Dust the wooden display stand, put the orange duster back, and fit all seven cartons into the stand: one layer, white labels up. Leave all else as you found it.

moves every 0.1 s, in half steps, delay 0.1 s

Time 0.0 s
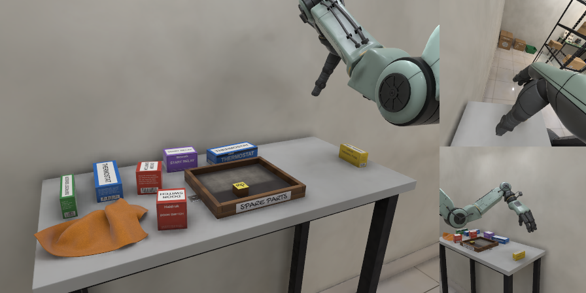C520 R582543468498596528599499511115t519487648i527625649m505626650r484626645e574525369

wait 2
Ri501500500m501500500r500488501
Ri502500500m502500500r500451492
Ri503500500m502500500r502430465
Rm502500500r503439437
Rr504471444
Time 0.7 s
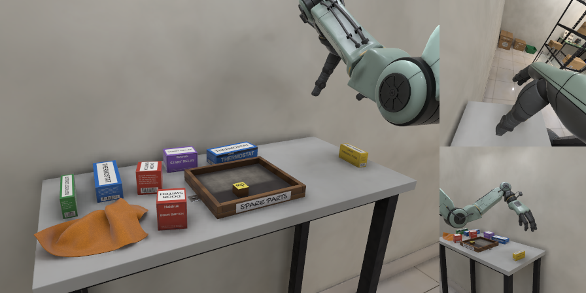C520 R582543468498596528599499511115t519487648i529625649m507626650r483578636e574525369

hold
Rr500500491
Ri500499500
R498498499t500504501i500494501m500496500
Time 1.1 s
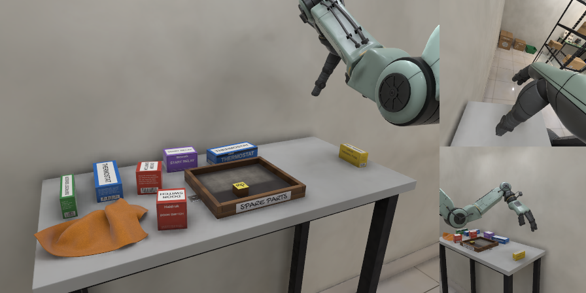C520 R582543468498596528599499511115t519487647i530625649m508626650r487548580e574525369

R495496496500498500500t500507501i500491501m500493500
R483494486503496500500t500510501i500489500m500490500
R464490472503492500500t500510500i500489500m500489500
R441490455504488498500t500510500i500489500m500489500
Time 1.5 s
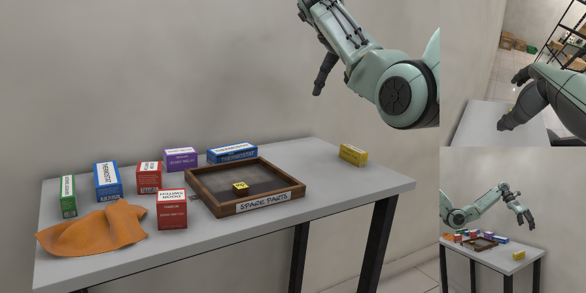C520 R579542466498596529599498513100t520496649i530613650m508617650r487548580e573526368

R426496442506488500500t500511500i501490500m500489500
R416500435506486500500t500511500i500489500m500489500
R415502433506486500500t500511500i500496500m500489500
R414504435504486501500t500504500i500496500m500495500
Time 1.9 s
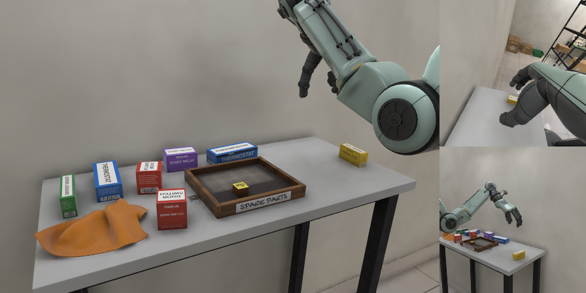C520 R562540453495594533597497523074t520509649i531600650m508603650r487548580e568532358

R415504436504486501500t500503500i500497500m500495500
R414506435504486501500t500499500i501500500m501500500
R414510435506486502500t500506500i500498500m500496500r500500498
R415514433506486502500t500501500i500499500m500499500r500500499
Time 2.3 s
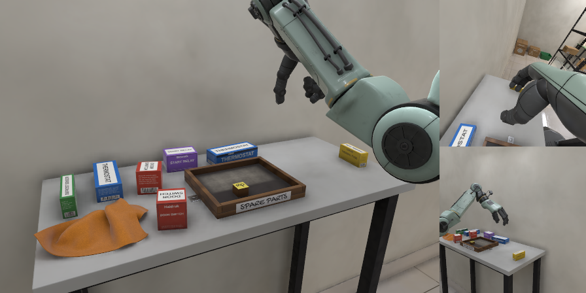C520 R543541438491593537594496533066t520512649i531598650m508598650r487548580e564536346

R415516433504484501500t500502500
R415514436503484503500r500500501
R415514436505486504500t500501500
R415514436505486504500
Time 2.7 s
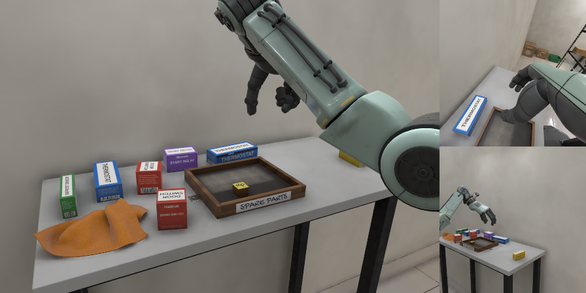C520 R523544424486591540590495543063t520515649i531597650m508597650r487548579e561539336

R415516436504486501500
R415514436504486501500
R415514436505484504500
R415514436505484504500
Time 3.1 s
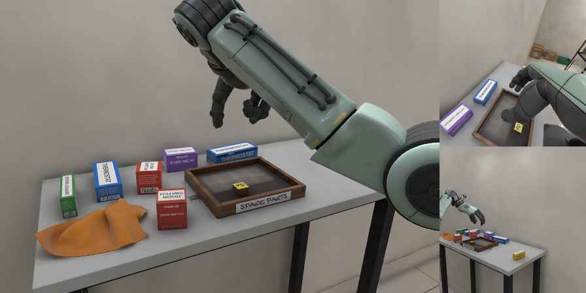C520 R504547409481589542585493552062t520516649i531597650m508597650r487548580e557540328

R416514435503486503500
R418516436505486504500
R420518440505484504500
R423522443503484505500
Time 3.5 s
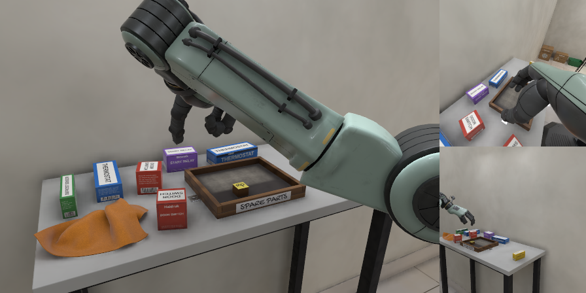C520 R485551395475586543579492561062t520516649i531597650m508597650r487548580e553539322

R427526444503486505500
R430528446503486503500
R432530448503484503500
R433530449503484505500
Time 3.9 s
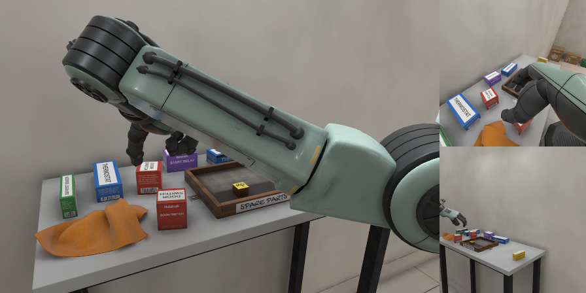C520 R469557382468584543572492569062t520516649i531597650m508597650r487548580e548538317

R433530449503484505500
R436528451503486505500
R441528455502488504500
R455524467502490504500
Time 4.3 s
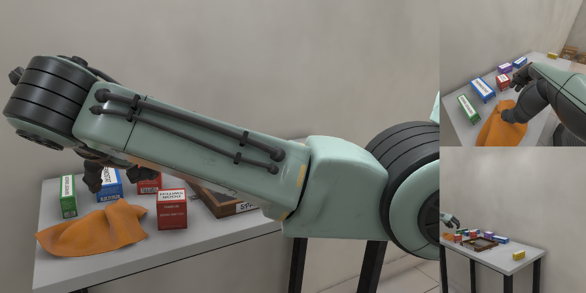C520 R454563371461582542565492576062t520516649i531597650m508597650r487548580e544536313

R474518481
R491512492499496502500
R498504499
hold
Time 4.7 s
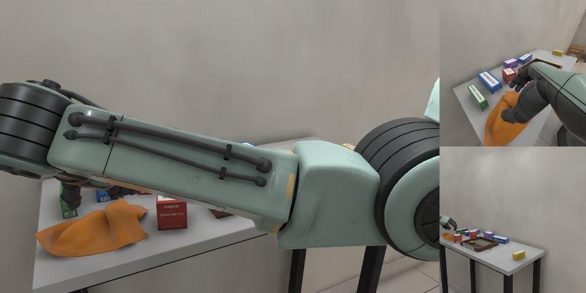C520 R448567367458581541561492578062t520516649i531597650m508597650r487548580e541535311

R500500500500500500500
hold
hold
R502502501
R502510501
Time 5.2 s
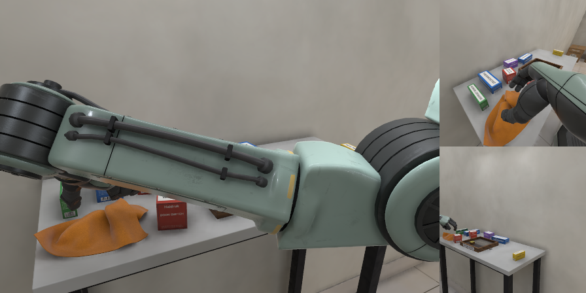C520 R448567367458581541561492579062t520516649i531597650m508597650r487548580e541535311

R500520500
R496538499
R496554499
R497554500
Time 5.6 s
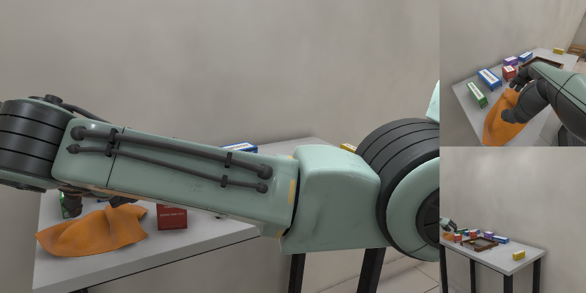C520 R448572367458581541561492578062t520516649i531597650m508597650r487548580e541535311

R500544500t500501500i500498500m500498500
R500530500t500505500i500495500m500495500
R501516498i500495500m500495500
R500506500i500495500m500495500
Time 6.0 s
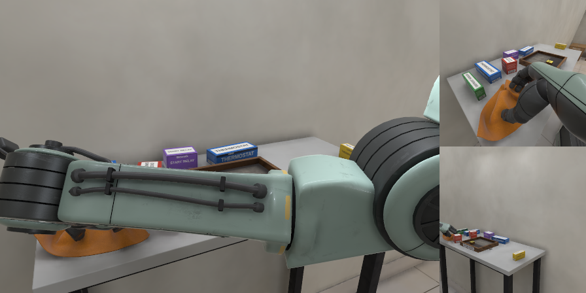C520 R448582367458581541562492578059t520517649i531595650m508595650r487548580e541535311

R500502500t500504500i500495500m500495500
R500500500501500498500t499504500i500495500m500495500
R500500500501502498500i500494500m500495500
R498500499503502500500t500504500i500494500m500495500
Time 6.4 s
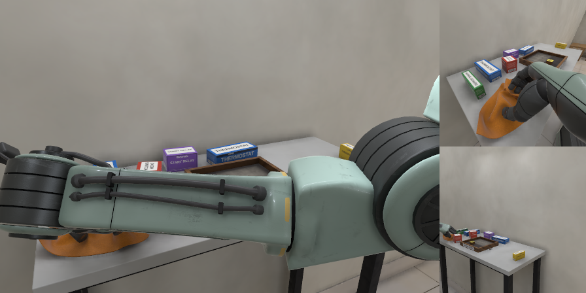C520 R448583367458581541561491578047t520522649i531588650m508588650r487548580e541535311

R498500499504502498500t500504500i500494500m500495500
R500500500503502497500t500505500i500494500m500495500
R500500500501502498500t500505500i500494500m500495500
R500500497501502498500t500505500i500494500m500495500
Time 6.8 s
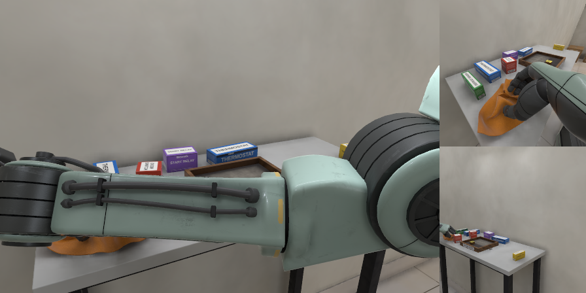C520 R447583367460581544563489577036t519526649i531581650m508582650r487548580e539534310

R500500497503502497500t500505500i500494500m500495500
R500500500504504498500t500505500i500494500m500495500
Rt500505500i500494500m500495500
R498500499501502498500t500505500i500494500m500495500
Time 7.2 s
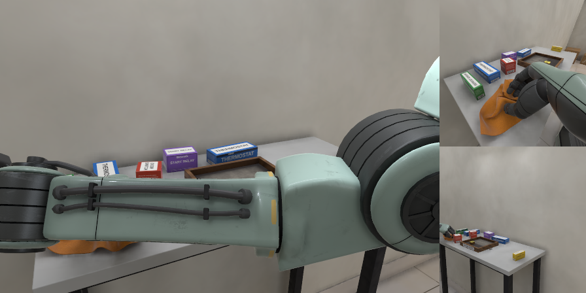C520 R448583367462580546564486575024t520532649i531574650m508576650r487548580e537533310

R500500500503502497500t500505500i500494500m500495500
R500498500503502497500t500506500i500494500m500495500
R500498500501502498500t500506500i500493500m500495500
R498500499503502500500t500506500i500493500m500494500
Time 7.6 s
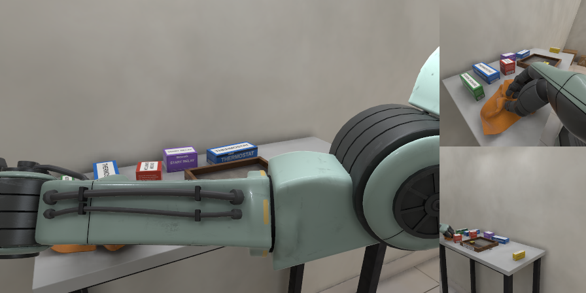C520 R448583367464580548565484574011t520538649i531567651m508570650r487548580e536532310

R498500499504502498500t500506500i500493499m500494500
R500498500503502497500t500506500m500494500
R500500500501502498500t499507499m500493499
R500500500501502498500t499508499m500494499
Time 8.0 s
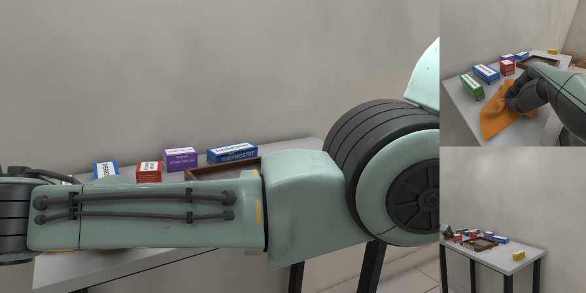C520 R447583367466579551566482573000t520544650i531560650m508564651r487548580e534530309

R500500500503502497500t500504499m500498499
R500500500t500509497i498495498m500496497r500500499
Rt501512496m499495497r500500496
hold
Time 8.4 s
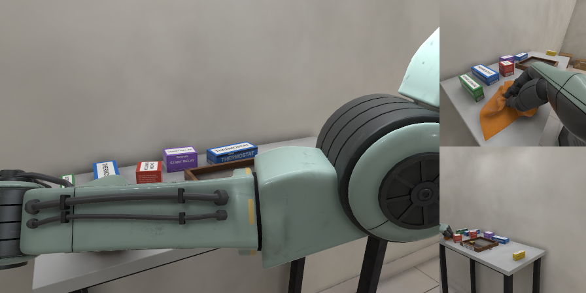C520 R447583367468579552567480572000t520545650i532560650m508562651r487548580e532529309

Rm499494498r500500496
Ri498494498r500500497
Rr500500497
Rt501512497m500494497r500500497
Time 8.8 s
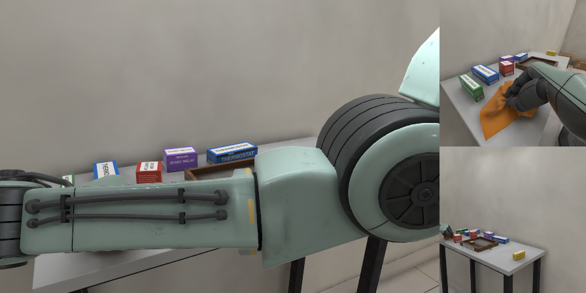C520 R447583367468579552567480572000t519545649i531560650m508562651r487549574e532529309

R500494500t501511497m500495497r500501497
R500488500r500501497
R500466500500496494500r500501497
R500436500499492489500t501512496
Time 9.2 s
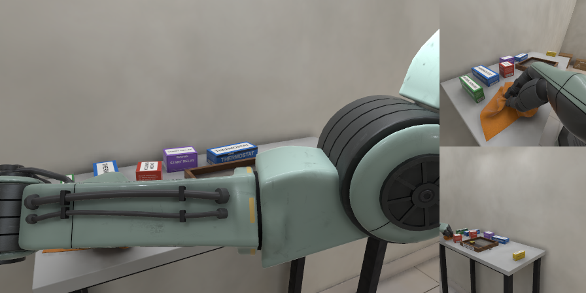C520 R447580366468579552566479572000t520545650i531560650m509562651r487549571e533530309

R500414503499490486500t501513496i498494498m499494497r500501498
R505404507500490482500t501515496i498493498m499493497
R516402516501488480500t501516495i498493497m499492496r499502499
R529408527503486481500t501518494i497492497
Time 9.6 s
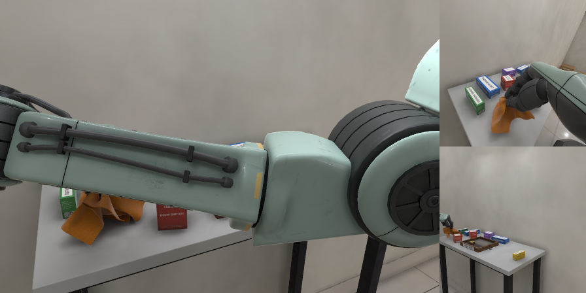C520 R448561367474583549557473578000t520546650i531560650m508562651r487551568e534531310

R546424539504486483500t501519493i497490496m499491495
R560442550504486483500m499490495
R570464559505486481500
R576484564505486481500
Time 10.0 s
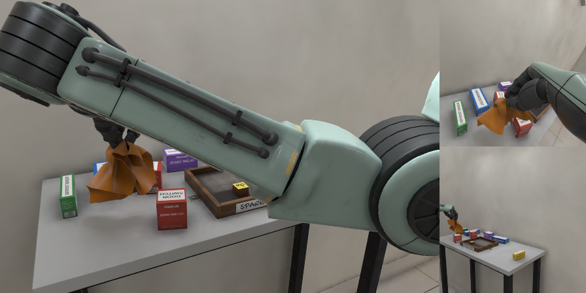C520 R459546377480586547543464583000t520546650i532560650m509562651r486552568e541535312

R579496567505486481500r500500499
R581500568508486481500
R582500567510486482500
R582502567510486482500
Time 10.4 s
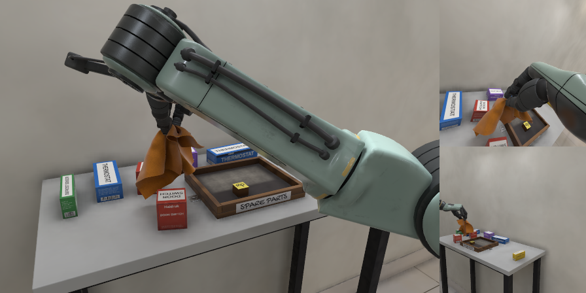C520 R478544392487586549527456585000t520546649i532559650m509562651r486552567e556541316

R582502567510484482500
R581504566510484485500
R575516560510484485500
R565530553511484483500
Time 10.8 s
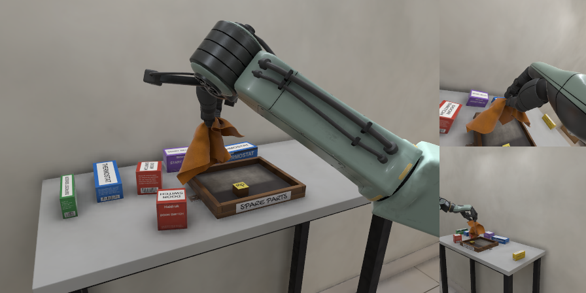C520 R496545407492584553510448585000t520546649i532559650m509562651r486552567e572546316

R553540542513484485500
R543544533510486488500
R529534522506490492500
R514520512505494497500
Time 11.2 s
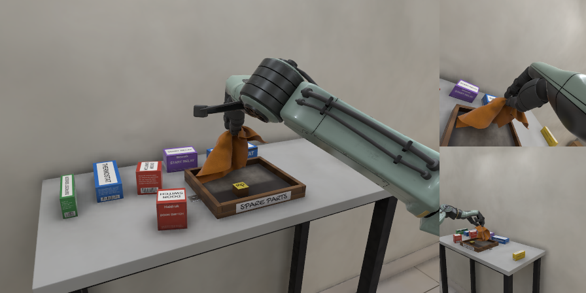C520 R507553416495581558494442581000t520546649i532559650m509562651r486552567e584548312

R505510504
hold
hold
hold
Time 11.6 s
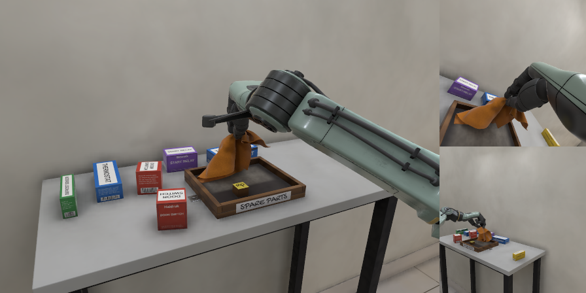C520 R508555417494580559492440580000t520546649i532559650m509562651r486552567e587548311

hold
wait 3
R503508503
R506522508
R514544514
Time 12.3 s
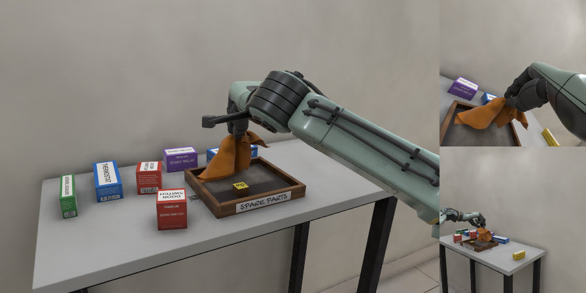C520 R509556417494580559493440580000t520546649i532559650m509562651r486552567e587548310

R522562521
R523570525
R525568523
R526556522
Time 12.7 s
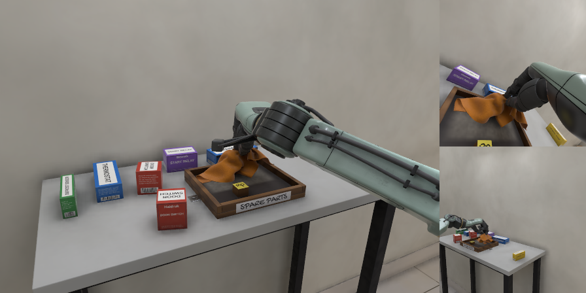C520 R513568422494580559493440580000t520546649i532559650m509562651r486552567e589548309

R526542522
R525530523
R524526521
R518518515
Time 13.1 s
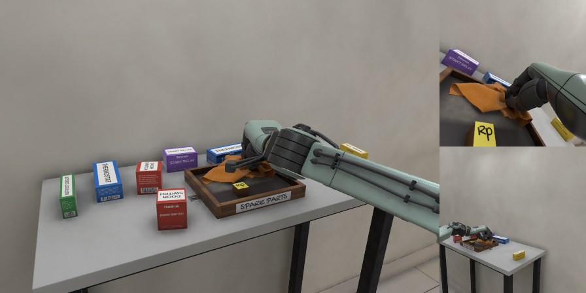C520 R518579427494580559492440580000t520546649i532559650m509562651r486552567e590548309

R511514509
R506514505
R505514504
hold
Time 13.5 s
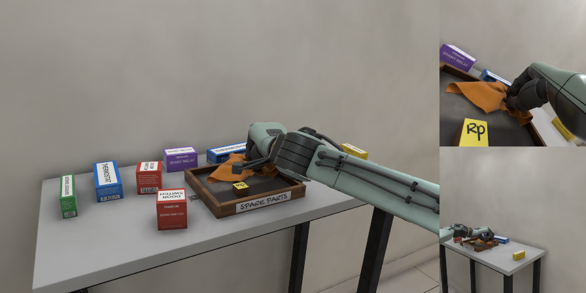C520 R520580429493580560493440580000t520547649i532560650m509562651r486552567e590548309

hold
R466514484
R426514466
R406514457t501518494m498490495
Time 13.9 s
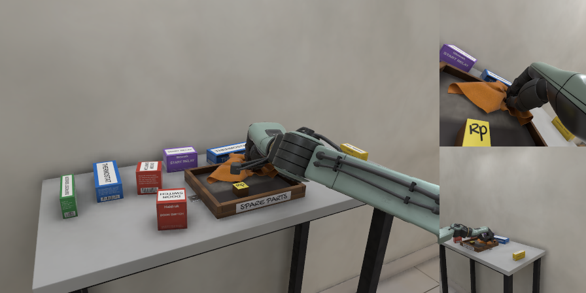C520 R518580428493580560493440580000t520547649i532560650m509562651r486552567e589548309

R402514454
R404514453
R415512452
R465512436
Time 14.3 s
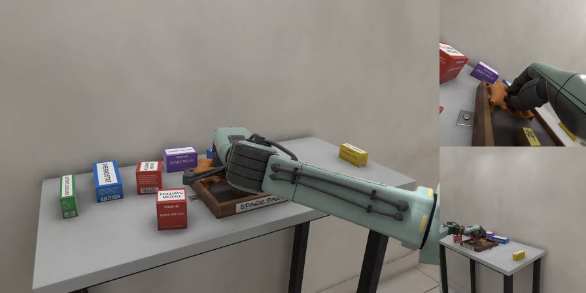C520 R498580418494579560493439579000t520548649i532561650m509563651r486552567e580547314

R518512432
R554510483
R573510543
R591512551
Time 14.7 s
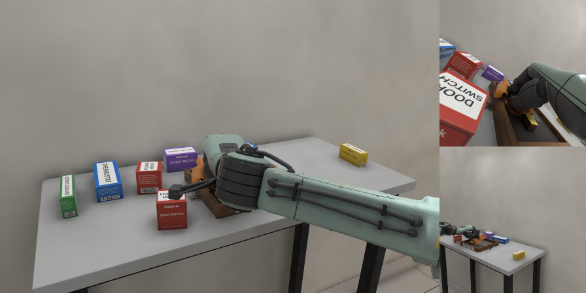C520 R498580408494580560493439579000t521549649i533561651m509564651r486552567e584548311

R603512527
R608512518
R595510528
R540512558
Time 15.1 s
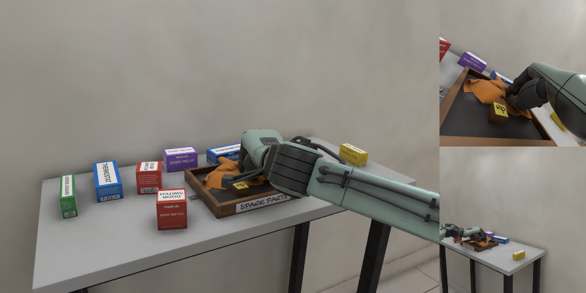C520 R518580416493580559493440580000t521549649i533561651m509564651r486552567e595548304

R480512577
R437512541
R417512487
R408510457
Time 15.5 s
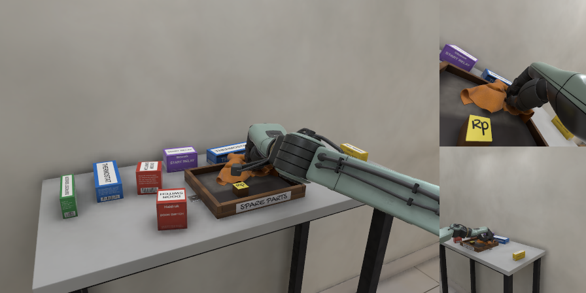C520 R518580427494580560493440580000t520549649i533561651m509564651r486552567e589548309

R405510451
R404512456
R414510453
R465510436
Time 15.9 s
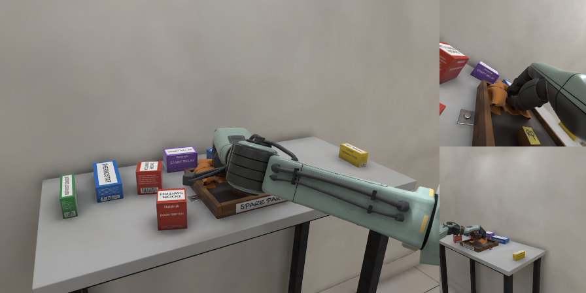C520 R498580418494579560493439579000t520549649i533561651m509564651r486552567e580547314

R520510430
R555510484
R572510545
R589510549
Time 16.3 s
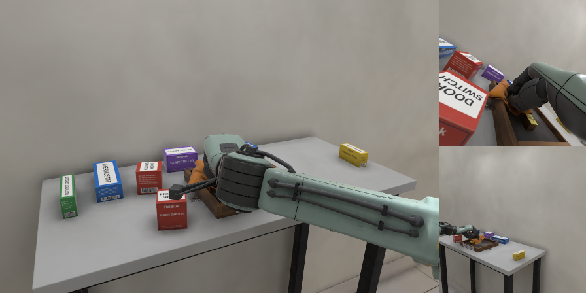C520 R498580408494580560493439579000t521549649i533561651m509564651r486552567e584548311

R603512527
R608510518
R596510526
R539510556
